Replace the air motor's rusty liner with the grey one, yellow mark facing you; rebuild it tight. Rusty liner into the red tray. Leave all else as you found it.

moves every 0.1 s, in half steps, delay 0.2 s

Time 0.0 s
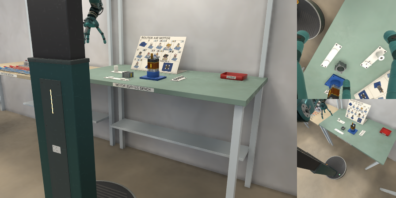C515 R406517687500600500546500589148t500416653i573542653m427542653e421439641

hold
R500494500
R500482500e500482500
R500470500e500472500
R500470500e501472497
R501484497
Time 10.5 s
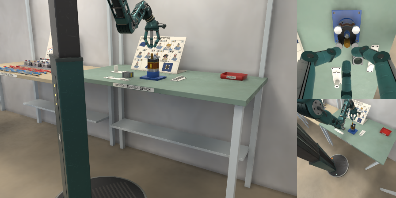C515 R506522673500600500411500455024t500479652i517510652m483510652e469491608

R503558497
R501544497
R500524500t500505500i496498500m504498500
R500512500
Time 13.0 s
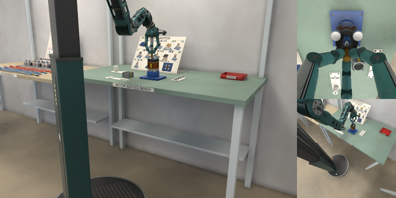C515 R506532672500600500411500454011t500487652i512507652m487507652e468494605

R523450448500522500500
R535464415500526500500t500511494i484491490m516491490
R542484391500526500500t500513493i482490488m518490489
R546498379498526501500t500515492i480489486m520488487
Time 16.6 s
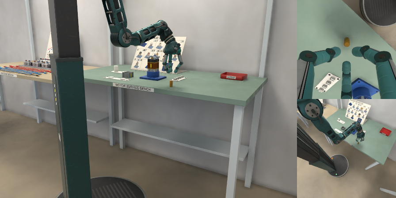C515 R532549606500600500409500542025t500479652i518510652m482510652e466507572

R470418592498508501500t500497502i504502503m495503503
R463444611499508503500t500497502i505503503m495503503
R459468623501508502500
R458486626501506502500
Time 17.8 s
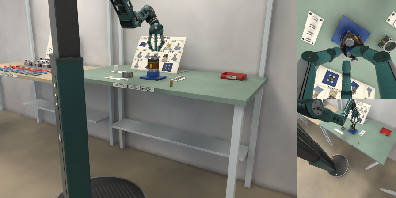C515 R512527667500600499416501554025t500479653i518510652m482510653e473484615

hold
hold
R500502500
R500512500
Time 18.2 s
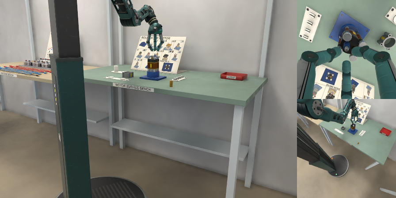C515 R511527669500600500416500554025t500479653i518510652m482510653e473482618

R500524500
R502536499
R502540499500498500500
R499534498
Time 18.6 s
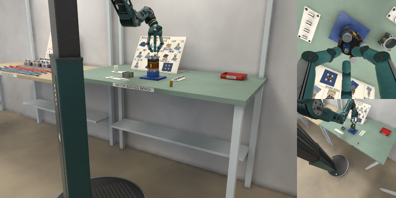C515 R511530669500600500416500554025t500479653i518510652m482510653e473482618

R500524500t500503500i498499500m503498500
R500514500t500505500i496497500m505497500
R500508500t500505500
Rt500505500i495497500m505497500
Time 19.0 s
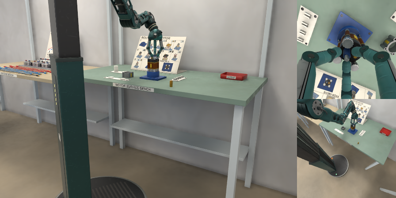C515 R511537669500600500415500553022t500481653i517510653m484509653e473483617

Rt500505500i495497500m504498500
Rt500502499i497498498m504498498
Rt500506496i492495494m509495494
Rt500510494i487493492m514492491
Ri487492492m514492491
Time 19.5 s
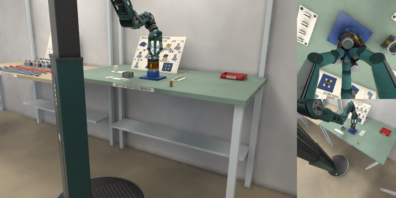C515 R511537669500600500415500553013t500486653i513508653m487507653e473483617

Rt500510495
hold
hold
R499496498
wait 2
R499494498t500512494i484491491m517490490
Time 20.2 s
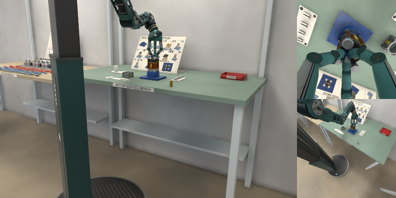C515 R511537669500600500415500553011t500487652i512507652m488507652e473483617

R499492498t500510495i487493493m514492492
R501486497t500511494i485492491m516491490
R502482499t500513493i483491489m518490488
R499484498t500511494i485492491m516491490
R499490498t500509495i487493492m513492492
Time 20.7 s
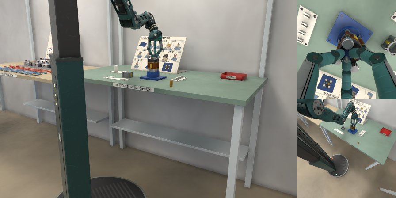C515 R511537669500600500415500553010t500487652i512507652m488507652e473483617

R500492500i487493493
R501494502
hold
hold
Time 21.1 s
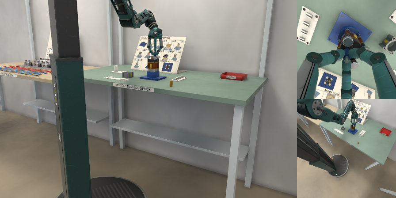C515 R511534669500600500415500553010t500487651i512507652m488507652e473483617

hold
hold
hold
R500502500
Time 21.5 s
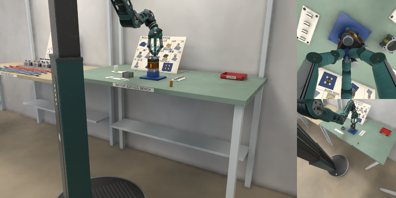C515 R511533669500600500415500553010t500487651i512507652m488507652e473483617

hold
hold
hold
R501486497
R507474489
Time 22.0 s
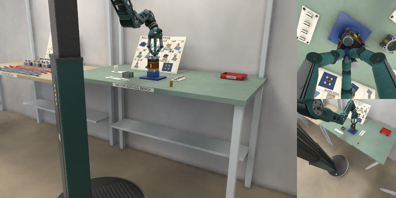C515 R511534669500600500415500553010t500487651i512507652m488507652e473483617

R526472464
R547480434500498500500
R566490406
R574496393500498500500
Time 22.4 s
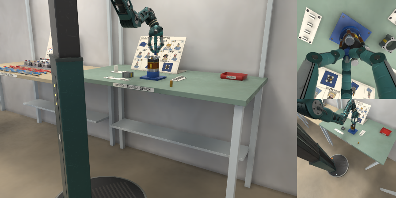C515 R513530666500600500415500553010t500487651i512507652m488507652e474484615

R577504390500496500500
R576512392t500511495i485492491m515491491
R571532396t500509495i487493492m513492492
R565554404497498499500t500509496
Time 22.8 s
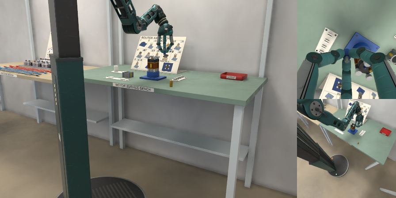C515 R528529646500600501414499551010t500487651i512507652m488507652e479492602

R554582423497496499500t500510495i486492492m514492492
R540606444499496498500t500512494i484491490m516491490
R523620467t500513493i482490489m518489489
R509620484499498498500t500514493i481490488m519489488
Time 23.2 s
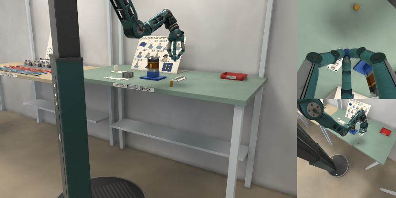C515 R540536628500600500413500550010t500487652i512507651m488507652e481498590

R501602497501496497500
R499578503
R499548503
R501526502500500500500t500510495i486492492m515492492
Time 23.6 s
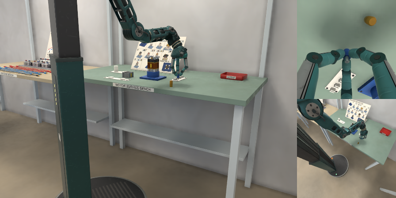C515 R544562622500600500412500548010t500487651i512507651m488507652e480500586

R501512502t500504499i495497498m505497498
R500508500t500499500i501500500m499500500
Rt500499500
Rt500498499i501501499m499501499
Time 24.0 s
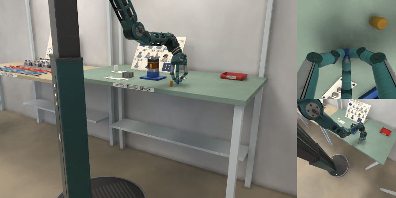C515 R544569622500600500412500547010t500487652i512507652m488507652e481499587

Rt500498499i502501499m498501499
Rt500495500i505503500m495503500
Rt500495501
Rt500496501
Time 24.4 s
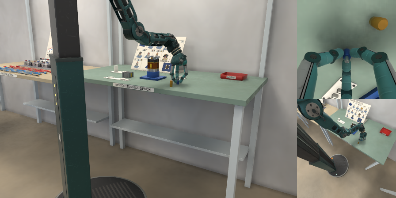C515 R544570622500600500412500547016t500484651i514508651m486508652e481499587

R500498500i501501501
R500490500
R500476500500502500500t500499500
R498452501500506500500
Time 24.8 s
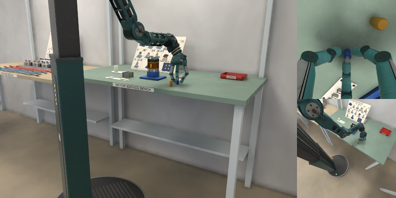C515 R544570622500600500412500547026t500479652i519511652m482511652e481499587

R499422503500510500500
R495396510500516500500
R489380523500518500500
R475382546498520501500
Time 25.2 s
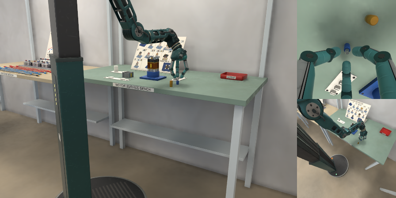C515 R544563622500600500413500549026t500478652i519511653m482511652e480500586

R463396572499522503500
R451424594499524503500
R442454610501522502500
R436476618500518500500
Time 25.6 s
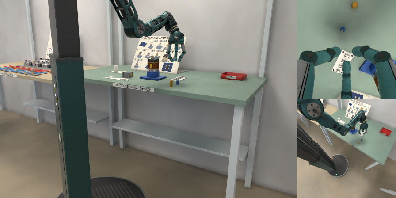C515 R540537630501600500422500562026t500478652i519511653m482511652e482495594

R435490621500514500500
R437496614501514502500
R443500606501516502500
R455500585500516500500
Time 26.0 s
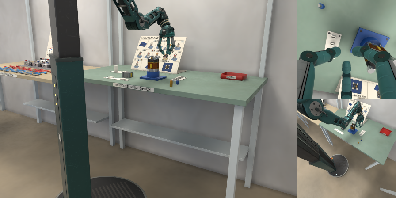C515 R527531654501600500431501572026t500478652i519511653m482511652e481485610

R470504554500510500500
R484506527501506502500
hold
hold
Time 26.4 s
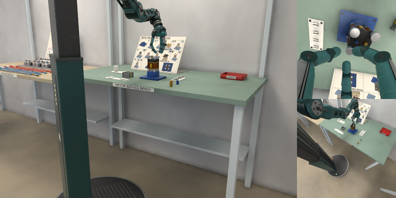C515 R517531671501600499438501579026t500478652i519511653m482511652e480471625

hold
hold
R500514500
R500526500
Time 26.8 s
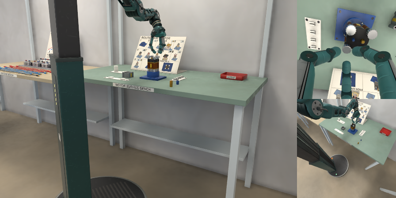C515 R517531672500600500439500579026t500478652i519511653m482511652e480469626

R500532500
R500530500t500503500i497498500m502499500
R500520500502496499500t500505500i495497500m504498500
R500510500502494499500t500505500
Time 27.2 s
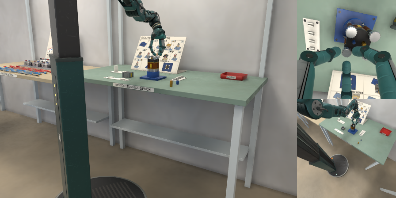C515 R517536672500600500439500579026t500478652i519511653m482511652e480468627

R500504500500492500500t500501500i497498499
R500500500500486500500t500504498i493496496m506497497
R500500500500458500500t500508496i489494494m510494495
R500500500500426500500i489494494m510494494
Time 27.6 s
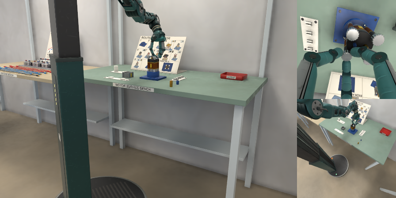C515 R517539672500600500436500577019t500483653i515509653m484509652e480468626

R500500500500400500500m509495495
R499500498502386499500t500508496i489493494m509495495
R499500498502380499500t500509496i487493493m511494494
R499500498500378500500t500510495i486492492m512493493
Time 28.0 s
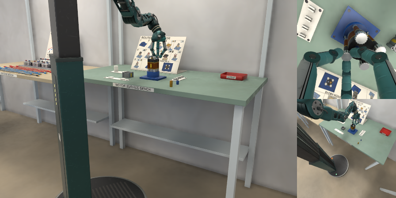C515 R517539672499600500409499541016t500484652i514508652m486508651e476480619

R499500498500378500500t500511494m513492492
R499500498502378499500i486491492
R501498497502406499500t500505498i493496497m507496497
R502498499502458499500t500500501i500500501m500500501
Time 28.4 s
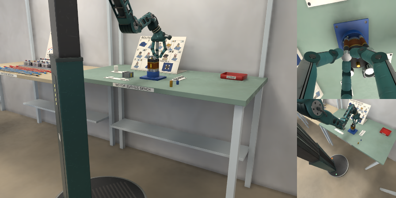C515 R517539672499600499409499458016t500484651i514508652m486508651e473492606

R502500499500522500500t500499500i501500500m499500500
R499500498501576502500t500498499i501501499m499501499
R498500501501610502500t500498499i502501499m499501499
R501498502500622500500t500499500
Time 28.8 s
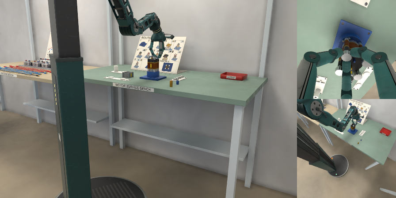C515 R517538672500600500428500430019t500482652i515509653m484509652e474494603

R501496502498624501500
R500496500498622501500t500499500i502501500m499501500
R500498500497616499500t500499500
R500500500497602499500i502501501m499501501
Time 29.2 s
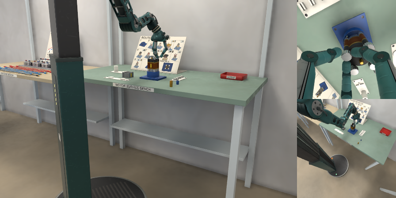C515 R517538672499600501400499504022t500480652i517510652m483510651e473487612

R500500500500590500500t500499501i501500501
R500500500500562500500t500503501i497498501m503498501
R500502500498526501500
R500502500500500500500t500501500i499499500m501499500
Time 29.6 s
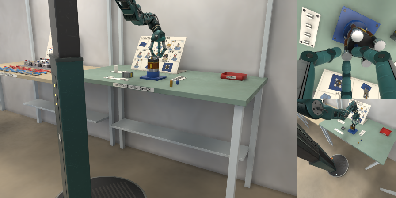C515 R517538672500600501429500570025t500479652i518510652m482510652e478472624

R499500498500490500500t500505498i494496497m506497497
R499500498500466500500t500509496i488493494m511494494
R500500500500432500500t500507497i490494495m510494495
R500500500500406500500t500507497i490494495m511494495
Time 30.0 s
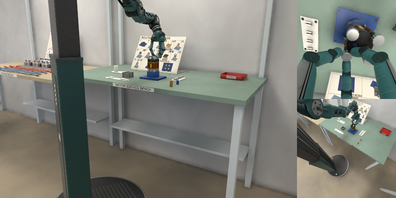C515 R517539672500600500435500576019t500482652i516509652m485509652e479469626

R500500500500392500500t500509496i488493494m512493494
R500500500500382500500t500510495i487492492m513492492
R499500498502378499500t500511494i485491491m515492491
R499500498502378499500
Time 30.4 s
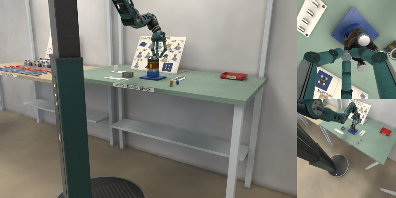C515 R517539672500600500404500528016t500484652i514508652m486508652e475483616

R499500498500378500500
R502498499500392500500t500511495
R502498499502434499500
hold
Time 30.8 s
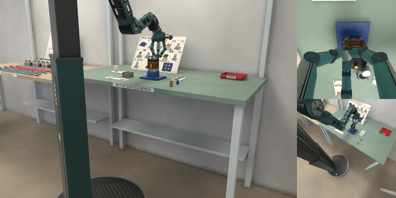C515 R517539672500600500411500455015t500484651i514508652m486508652e473493605

hold
Rt500508496i489493494m512493494
Rt500507497i490494495m510494495
R500498500500502500500t500505498i493496497m507496497
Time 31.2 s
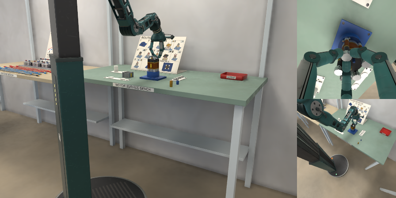C515 R517539672500600500436500424016t500484651i514508652m486508652e474494602

R500500500500506500500t500501499i498499499m502499499
R499500498500524500500t500499500i500500499m500500499
R499500498498566501500t500499500i501501500m499500500
R500500500498602501500t500499500i502501500m499501500
R501498502500620500500t500499500m499501500
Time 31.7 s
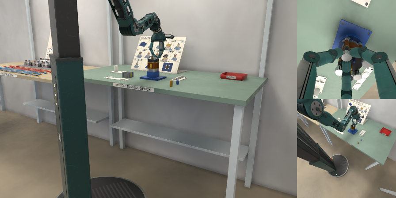C515 R517539672500600500433500426018t500483652i515509652m485509652e474494602

R500496500500622500500t500499499
R501496502500622500500
R501498502499618498500t500499500i501501500
R501500502497606499500m499501500
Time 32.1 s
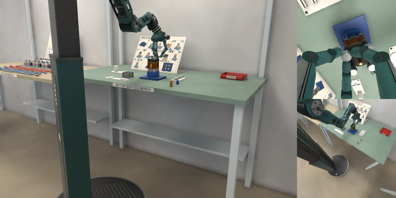C515 R517538672499600500401499487022t500481652i516510652m483510652e473488611

R500500500498594501500t500499501i502501500
R500500500500572500500t500503501i497498501m503498501
R499502498m504498500
R499502498500506500500t500504500
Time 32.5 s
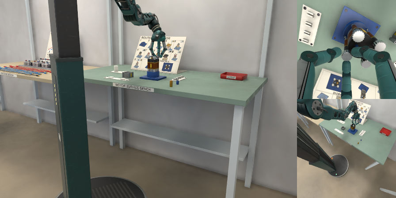C515 R517538672500600500426500567024t500480652i518510652m482510652e478473624

R499502498500494500500t500504498i496497497m505497497
R500502500500476500500t500507497i491495495m509495495
R500502500500442500500t500508496i489494494m511494494
R500500500500414500500t500508496i489494494m511493494
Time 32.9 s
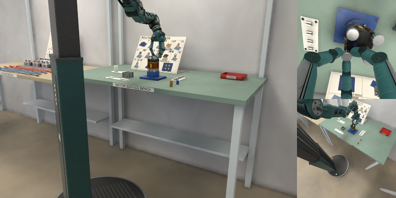C515 R517538672500600500437500577019t500482653i516509653m485509653e479469626

R499500498500394500500t500509496i487493493m512493494
R499500498500384500500t500510495i486492492m514492492
R499500498500378500500t500511494i485491491m515491491
R499500498500378500500
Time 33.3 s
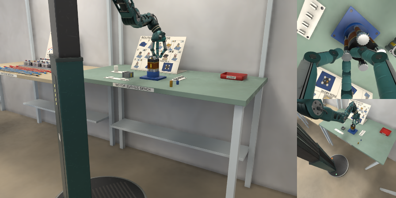C515 R517539672500600500406500534016t500484652i515508652m486508652e475482617

R499498498502378499500m515492492
R499498498502382499500t500509496i488493494m512493494
R501498497502424499500t500503499i495497498m505497498
R502498499503480501500t500499500i501500500m499500500
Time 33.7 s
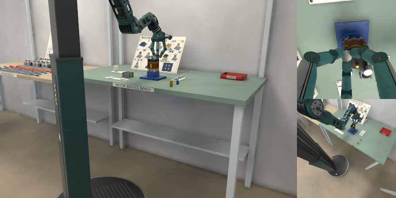C515 R517539672500600499413499451016t500484651i514508652m486508651e473492605

R499500498501546502500t500499500
R499500498501594502500t500499499i501501499m499501499
R500498500500618500500t500499499i502501499m499501499
R501496502499622498500i502501500
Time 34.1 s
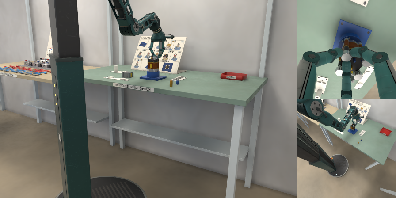C515 R517539672500600500425500434020t500482652i515509652m484509652e474494603

R501496504499622498500t500499500
R501498502500622500500
R501498502500610500500i501501501m499500501
R500498500500598500500t500499501m499501501
